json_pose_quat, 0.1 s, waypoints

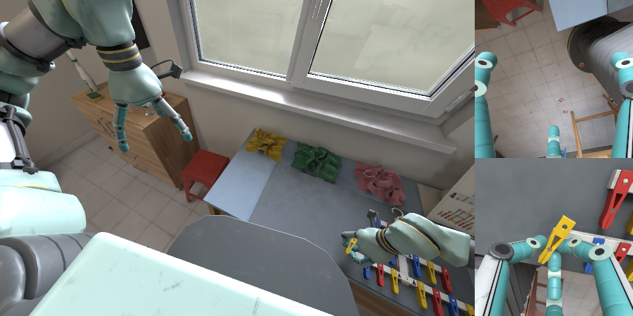R 316 -325 56, 5 7 -100, -52 -85 -8, 12, tips 0 -18 147, 9 7 144, -10 7 144. L 339 299 419, 0 0 -100, 0 -100 0, 142, tips 0 82 147, 71 -41 147, -71 -41 147. Base. Camera 99 21 676, 62 18 -76, 28 -96 0
{"right": {"position": [0.316, -0.325, 0.056], "rotation": [0.040, -0.961, 0.273, -0.014], "gripper": 0.012, "thumb": [0.000, -0.018, 0.147], "index": [0.009, 0.007, 0.144], "middle": [-0.010, 0.007, 0.144]}, "left": {"position": [0.339, 0.299, 0.419], "rotation": [0.001, 1.000, 0.000, -0.001], "gripper": 0.142, "thumb": [0.000, 0.082, 0.147], "index": [0.071, -0.041, 0.147], "middle": [-0.071, -0.041, 0.147]}, "base": [0.000, 0.000, 0.000]}

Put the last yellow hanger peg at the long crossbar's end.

{"right": {"position": [0.281, -0.349, 0.041], "rotation": [0.047, -0.993, 0.109, -0.004], "gripper": 0.000, "thumb": [0.000, -0.008, 0.142], "index": [0.011, 0.001, 0.144], "middle": [-0.012, 0.000, 0.143]}, "left": {"position": [0.340, 0.300, 0.419], "rotation": [0.001, 1.000, 0.000, 0.000]}, "base": [0.000, 0.000, -0.001]}
